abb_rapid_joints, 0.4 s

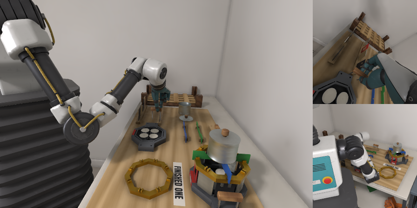R joints 11 19 120 41 -93 -23, 450 -229 116, 4 0 -100, 75 66 3, 9, tips 15 34 124, 24 58 125, 5 57 126, -10 43 56, -22 42 51. Torso joints 423. Base. Camera 27 -773 391, 57 75 -35, 80 -60 1
MoveAbsJ [11.0,19.5,120.0,41.0,-92.7,-23.4], vmax, fine, tool0;
g_MoveTo 8.7;
Set_thumb [15.3,34.1,124.3];
Set_index [23.6,58.3,125.1];
Set_middle [5.4,57.2,125.5];
Set_ring [-9.8,43.0,55.7];
Set_little [-21.7,42.1,50.8];
Set_torso [423.4];
Set_base [0.0,0.0,0.0];

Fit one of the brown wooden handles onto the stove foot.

MoveAbsJ [9.0,18.3,120.7,43.5,-93.5,-29.2], vmax, fine, tool0;
g_MoveTo 0.0;
Set_thumb [17.2,53.8,116.8];
Set_index [21.7,49.4,121.5];
Set_middle [5.4,47.2,120.6];
Set_ring [-9.9,43.2,55.5];
Set_little [-21.2,41.7,51.1];
Set_base [0.1,0.1,0.0];
